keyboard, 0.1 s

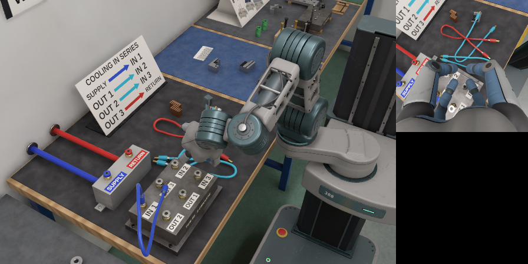R 0 812 803, -13 80 59, 66 52 -55, 34, tips 0 -26 158, 26 0 158, 0 26 157, -27 0 158. Base. Camera 1833, 0 69 73, 100 0 0

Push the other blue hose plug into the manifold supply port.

> x1
